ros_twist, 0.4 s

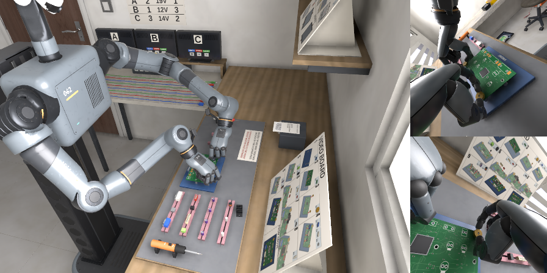R 515 37 844, 1 0 -100, 95 -32 1, 4, tips 14 31 107, 25 59 109, 6 45 63, -14 43 57. L 521 182 843, 1 -1 -100, 9 100 0, 6, tips 19 -30 107, 25 -60 110, 6 -45 64, -14 -43 56. Base. Camera 752 -691 1653, -24 75 -61, 96 26 -6

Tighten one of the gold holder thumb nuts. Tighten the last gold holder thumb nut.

right_twist: {linear: {x: 0.003, y: 0.005, z: 0.001}, angular: {x: 0.01, y: 0.00, z: 0.28}}
right_gripper: {position: 0.008}
right_thumb: {thumb_x: -0.013, thumb_y: -0.034, thumb_z: 0.013}
right_index: {index_x: 0.002, index_y: 0.034, index_z: 0.017}
right_middle: {middle_x: 0.000, middle_y: 0.000, middle_z: 0.000}
right_ring: {ring_x: 0.000, ring_y: 0.000, ring_z: 0.000}
left_twist: {linear: {x: -0.003, y: 0.002, z: 0.004}, angular: {x: 0.00, y: 0.00, z: 0.26}}
left_gripper: {position: 0.010}
left_thumb: {thumb_x: 0.000, thumb_y: 0.036, thumb_z: 0.010}
left_index: {index_x: 0.003, index_y: -0.033, index_z: 0.016}
left_middle: {middle_x: 0.000, middle_y: 0.000, middle_z: 0.000}
left_ring: {ring_x: 0.000, ring_y: 0.000, ring_z: 0.000}
cmd_vel: {linear: {x: 0.000, y: 0.000}, angular: {z: -0.002}}
